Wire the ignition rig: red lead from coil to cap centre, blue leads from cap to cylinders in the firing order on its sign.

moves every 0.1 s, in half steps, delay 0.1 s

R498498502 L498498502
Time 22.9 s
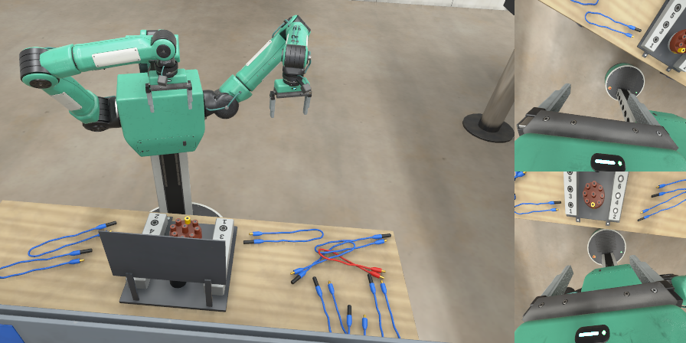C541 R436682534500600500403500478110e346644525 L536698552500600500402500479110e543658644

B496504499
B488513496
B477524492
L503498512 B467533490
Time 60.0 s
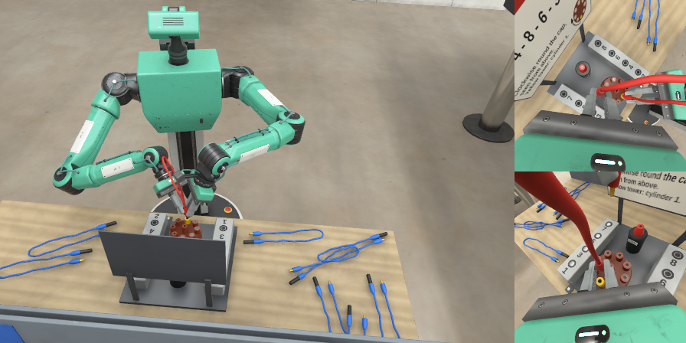C541 R448759492549564440422500437015e337762533 L453739468461591485462499593015e536705545

R498518486511530507500 L467578440488452517500
R497508494506516503500 L468572446488460513500
L471562456489470511500
L478548469491480507500
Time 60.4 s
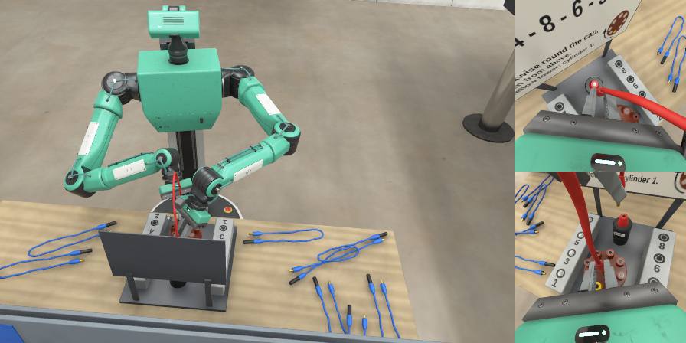C541 R447763487530571436410500457015e347763531 L446756453458583463433499574015e531718543

L484532482496490503500
R502498502 L493514493
L498504500500498500500
hold
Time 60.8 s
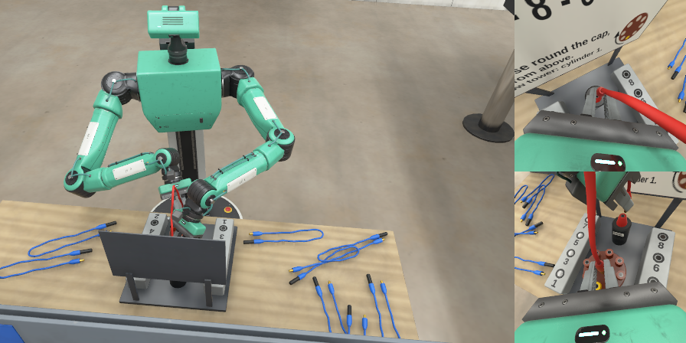C541 R447763487531571436410500457015e347763531 L443763450458580458428499569015e528720542

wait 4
L500496504
L498496504
hold
L500498502
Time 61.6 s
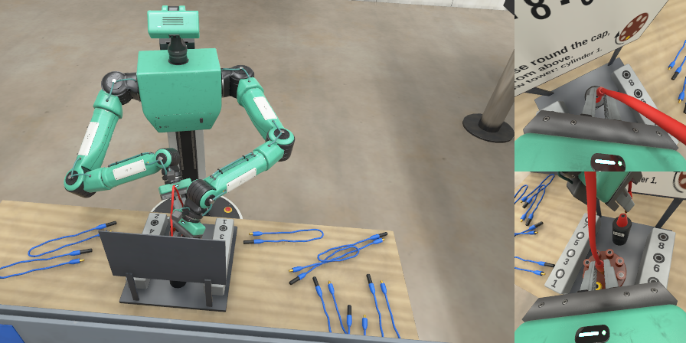C541 R447763487531570436410500457015e347763531 L442762450459580457427499569015e528720542

hold
hold
R498500500500500502500 L507506505500500498500
R498502498 L513514508500498496500e500498498
R500502496 L509514505
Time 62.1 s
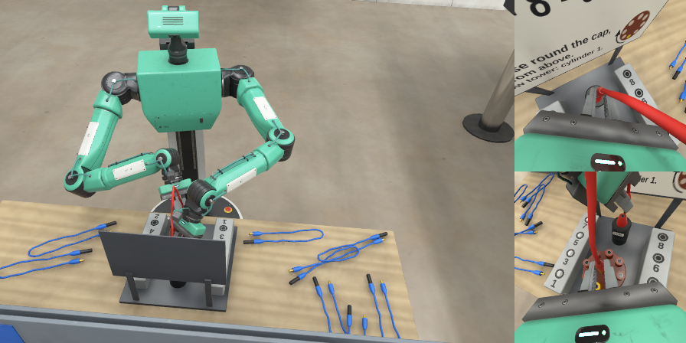C541 R447764487530571436410499457015e347763530 L444764450460581457427500569015e529720542

R500504496 L502508500
R500506500e496498500 L498508500
R500510504 L498510502
hold
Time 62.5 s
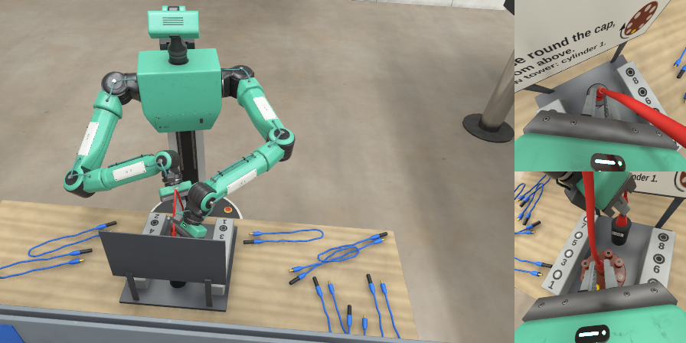C541 R447765486530571436410499457015e346763530 L444766450460581457427500568015e529720542

R500504504
hold
hold
R500508502 L500510502
R500516504 L500518502
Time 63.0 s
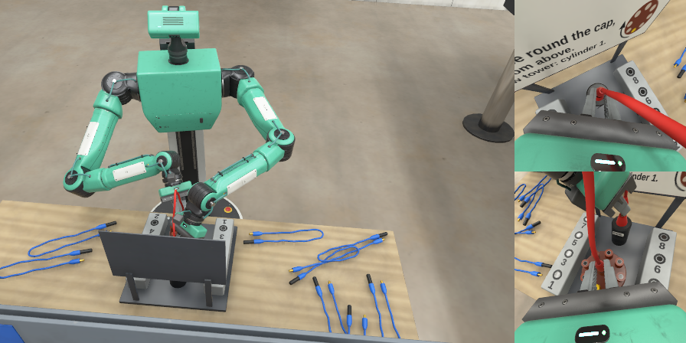C541 R447765486530570436410499457015e346763531 L444766450460581457427500568015e529721542

R500524504 L500526502
R500528504 L500530502
R498534504 L502536502
R500538504 L502544502
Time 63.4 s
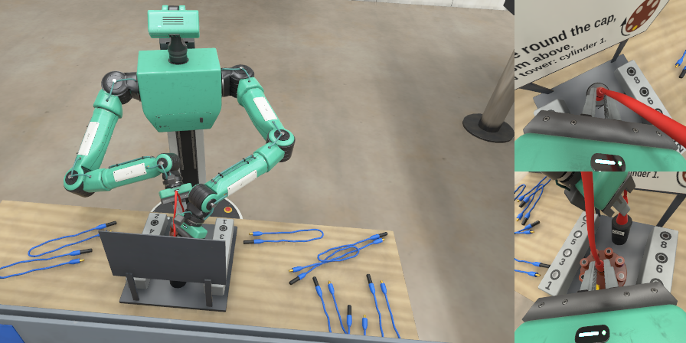C541 R447768486531569434410499457015e345765532 L444768450459580456427501568015e529722543

L500542500
R500538500 L498538498
hold
R502534498 L496534498
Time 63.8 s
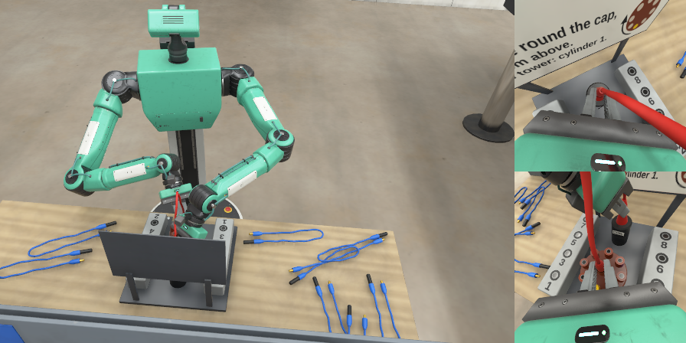C541 R447768486531567433410499457015e345765533 L444769450459580455427501568015e529724543

R500522500 L498522498
R500508502 L500508500
R500500504 L500502502
R500496504 L500498502
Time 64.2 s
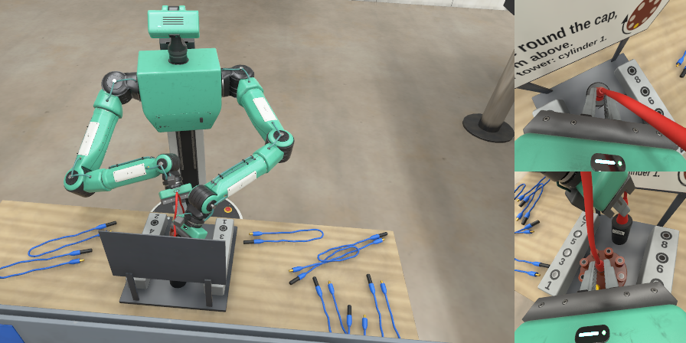C541 R447768486531570435410499457015e345765532 L444769450460581457427500569015e528724543

hold
hold
hold
R500496504500500500510 L500498502498500500510
R500496504500500500507 L500498502498500500507
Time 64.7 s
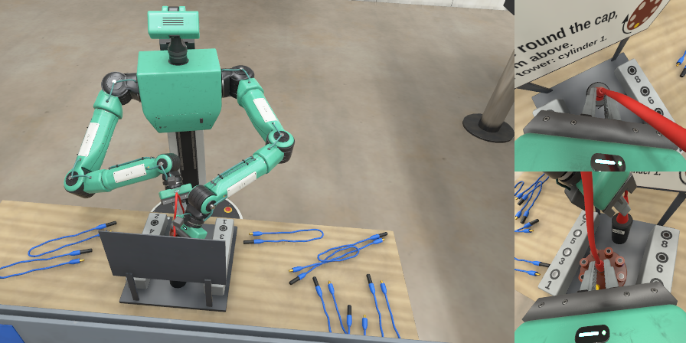C541 R447768486530571436410499457016e346765532 L444769450460581458427500568015e529723543

hold
hold
R497494510 L503490506
R489482521502504502500 L512476516e512484501
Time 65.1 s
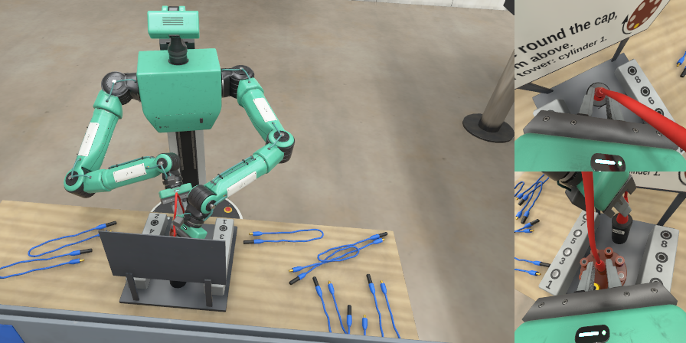C541 R447768486530571436410499457022e346765532 L444769450460581457427500568022e529723543

R479474538511514505500e512486487 L530464534500500500512
R471472555525526509500 L552458557498500502500
R468480563537536512506e543476475 L561454576495502505500
R469490557541542513500e534456468 L560448590493502505500
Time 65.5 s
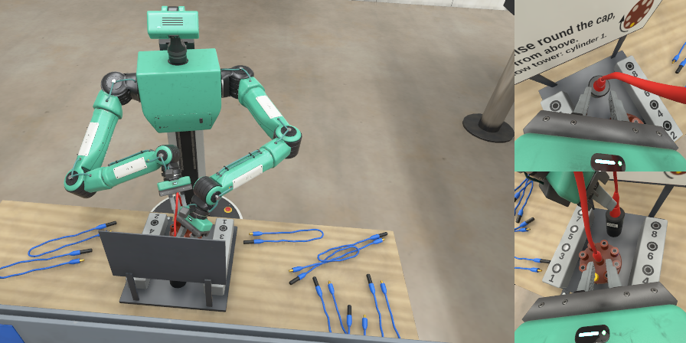C541 R443764493522577440406500465022e349763530 L450763456460581457427501568034e538719546

R464500546543544509500e514446469 L551440597493502505500
R454508535544544505500e487446476 L537430597493502505500
R437516521544544503500e456444483 L528424598495502505500
R423522505542542499500e430446494 L527422598495502505500
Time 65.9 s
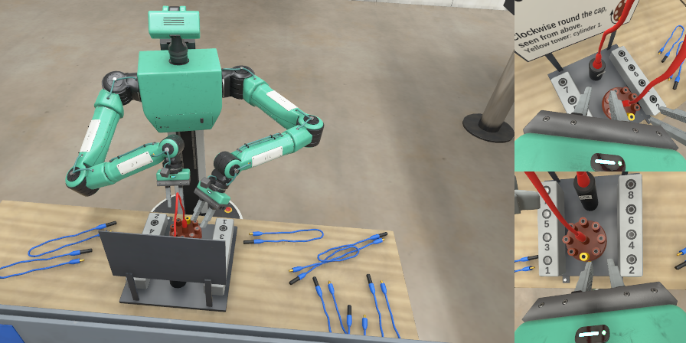C541 R434764504500594466400500499028e348750523 L462749478456576453428501569034e561713563

R412528491541540495500e411448505 L530422598495502505500
R409530483539538493500e402448514 L530422598495502505500
R408530479535536490500e401446522 L530422598493502505500
R410530477534536488500e404450529 L532428599495502505500
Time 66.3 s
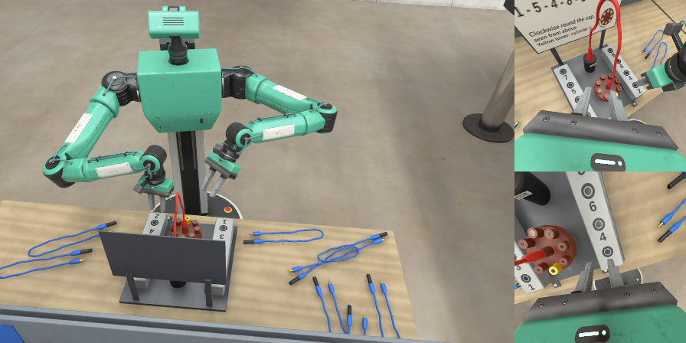C541 R419769502497600492403499524028e334742524 L467735496453573451428501570034e570709573

R412530477534534486500e419474535 L539446597495502505500
R414530476532534486500 L547466596496502503500
R414530476530536483500 L553488593496502503500
R414528476528536481500 L558506590498502504500
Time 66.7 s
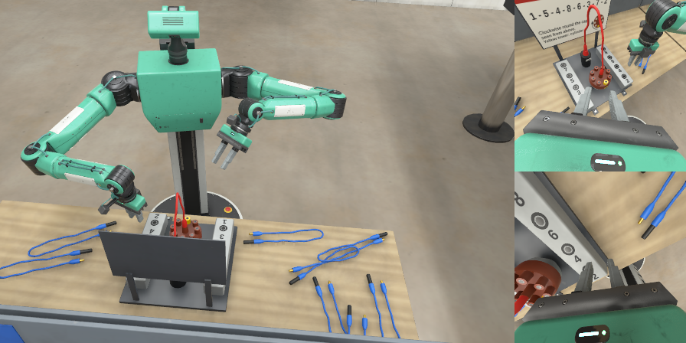C541 R400775497508598516412500548028e315736532 L476724516450569448429501570034e581706591

R416526476527534479500 L551512575
R417528474527534477500 L539512557500502502500
R417530472525536475500 L524508535
R417528470523536475500 L510504515
